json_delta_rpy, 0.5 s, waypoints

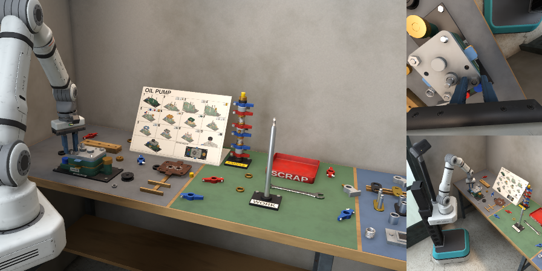R 360 337 899, 0 0 -100, -100 -3 0, 26. Base. Camera -112 -967 1459, 62 70 -35, 76 -65 3

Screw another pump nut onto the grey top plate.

{"arm": {"position": {"x": -0.4, "y": 0.1, "z": 0.4}, "rotation": {"roll": 0.0, "pitch": -0.3, "yaw": 67.8}}}
